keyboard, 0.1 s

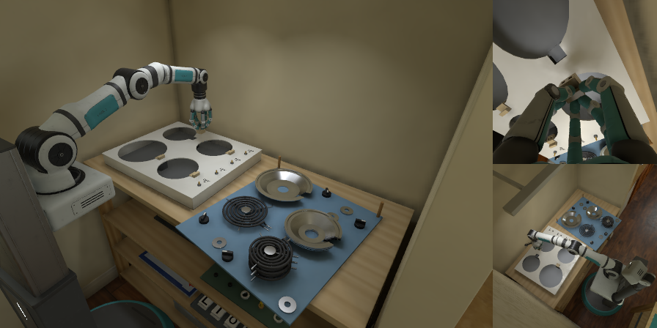R -216 609 1394, 0 100 0, 82 0 -58, 9, tips 0 -13 147, 23 -7 146, 8 10 146, -7 10 146, -23 -7 146. Base. Camera 761, 1 51 86, 100 -2 0

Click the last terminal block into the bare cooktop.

> x9 B 1 14 0.0
